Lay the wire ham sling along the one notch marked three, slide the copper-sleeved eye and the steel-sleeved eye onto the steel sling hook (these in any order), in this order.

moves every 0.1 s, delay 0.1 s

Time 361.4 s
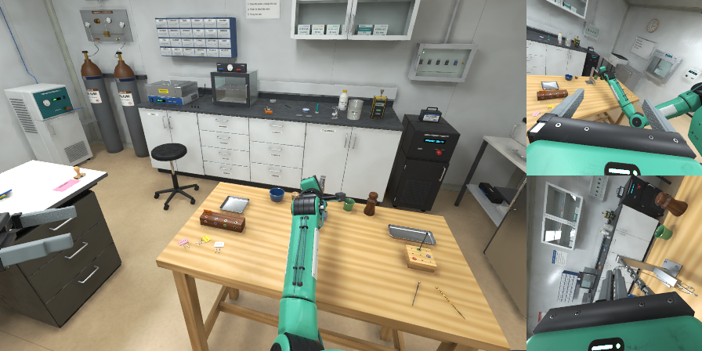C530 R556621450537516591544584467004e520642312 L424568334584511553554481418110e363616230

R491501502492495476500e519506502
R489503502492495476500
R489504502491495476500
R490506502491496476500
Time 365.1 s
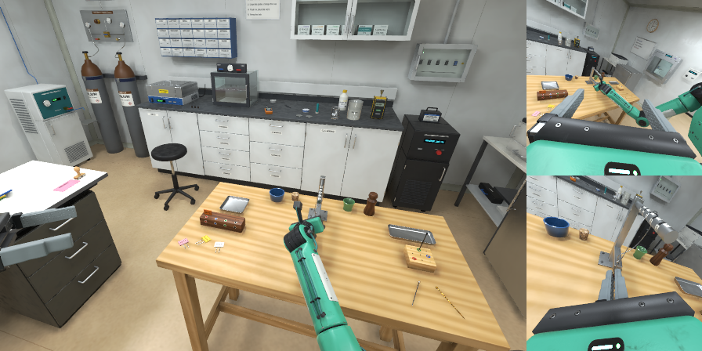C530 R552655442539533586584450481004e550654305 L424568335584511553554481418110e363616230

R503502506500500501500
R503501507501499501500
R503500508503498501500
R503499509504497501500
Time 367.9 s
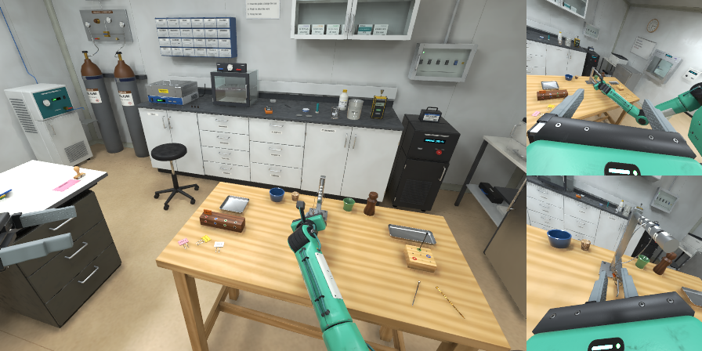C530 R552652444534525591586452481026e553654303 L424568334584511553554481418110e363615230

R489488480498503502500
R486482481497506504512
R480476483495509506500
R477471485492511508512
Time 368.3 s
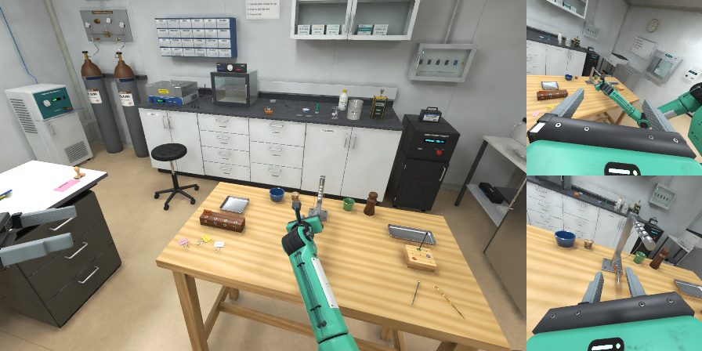C530 R547647436538529588587455478044e545655300 L424568334584511553554481418110e363616230

R475467486491512509500
R475468485491513508512
R475468485492513508500
R475468485492513509512
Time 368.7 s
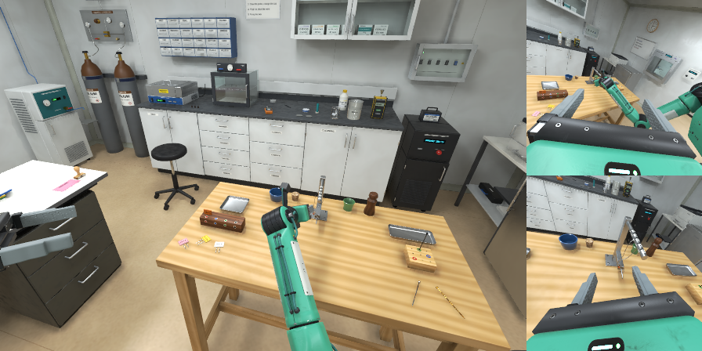C530 R536634430547545576587463468068e526648307 L424568334584511553554481418110e363615230

R476468485491513509500
R477470485492512508500
R486481490495507505500
R496493496
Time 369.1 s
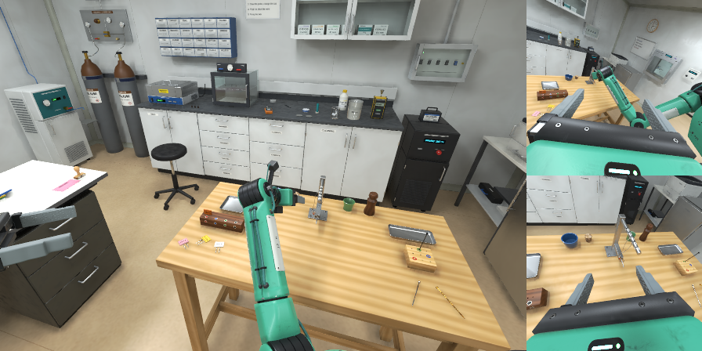C530 R525622424553559561585469457080e512638313 L424568334584511553554481418110e364615230

hold
hold
hold
hold
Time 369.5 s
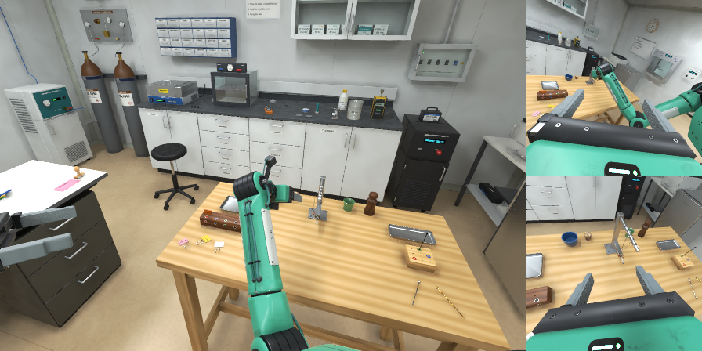C530 R525621424553560560585469456080e511638313 L424568334584511553554481418110e363615230

R501499500
hold
hold
hold
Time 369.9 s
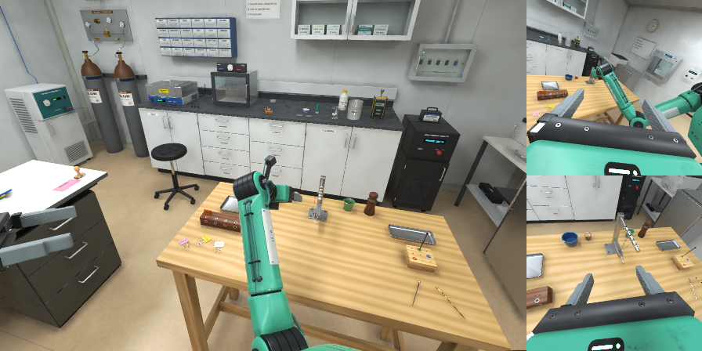C530 R525621424553560560585469456080e511637313 L424568334584511553554481418110e364615230

hold
hold
hold
hold
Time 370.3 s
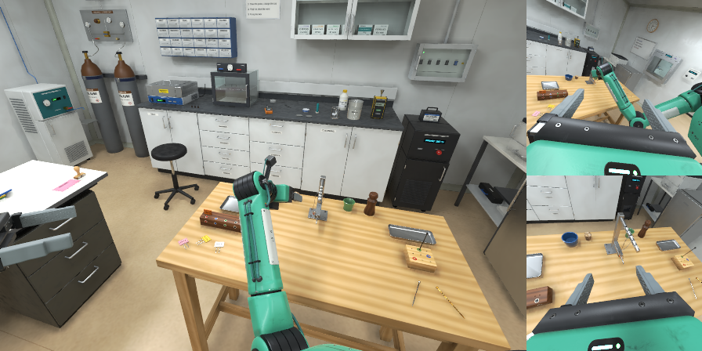C530 R525621424553560560585469456080e511637313 L424568334584511553554481418110e364615230

done
